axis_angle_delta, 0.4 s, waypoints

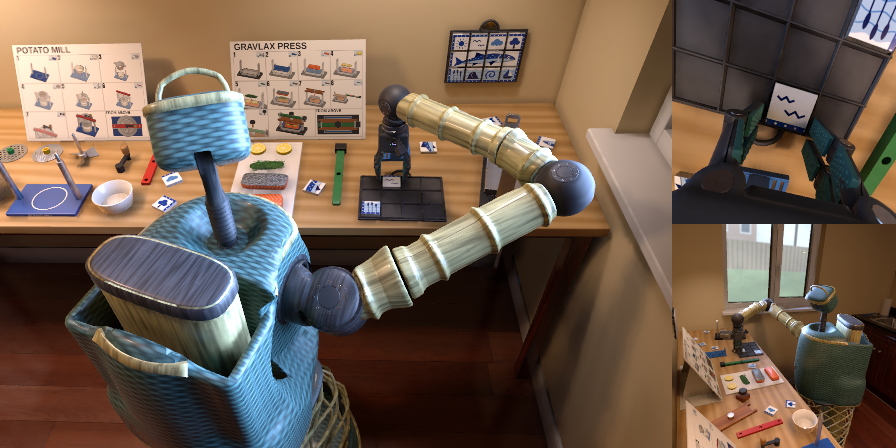R 610 -172 33, 0 0 -100, -31 95 0, 62. Base. Camera -516 -502 997, 64 29 -71, 38 -92 -4

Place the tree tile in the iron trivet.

position: -0.5 0.9 2.1; rotation: 0.03 0.06 -1.00 0.5
